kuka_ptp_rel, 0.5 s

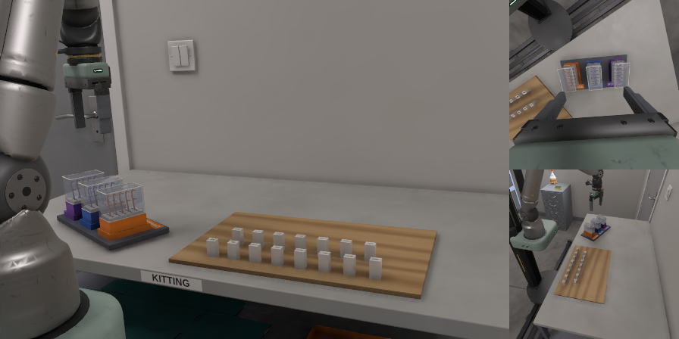R joints 5 18 41 103 -13 64 -115, 451 226 222, 0 0 -100, 41 91 0, 110. Torso joints 520. Base. Camera -342 -499 359, 88 41 -23, 41 -91 -5

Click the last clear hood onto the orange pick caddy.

END
